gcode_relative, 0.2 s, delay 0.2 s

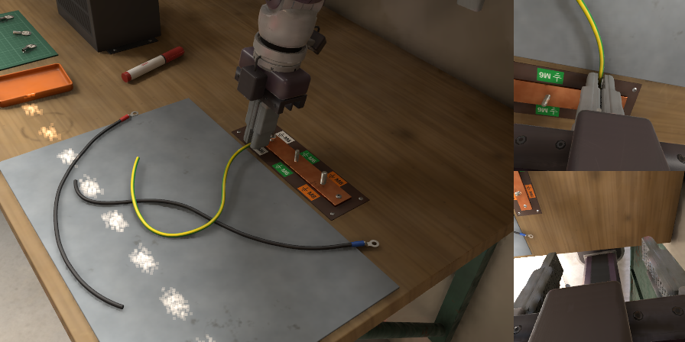R 405 -84 261, 0 0 -100, 0 -100 0, 94. L 584 125 27, 8 15 -99, 100 -3 7, 6. Camera 106 557 508, 56 -51 -65, -65 -76 4

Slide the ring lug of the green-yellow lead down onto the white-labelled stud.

T2 G91 G1 X-0.6 Y0.0 Z-1.5 A0.0 B0.0 C0.0 S0.0
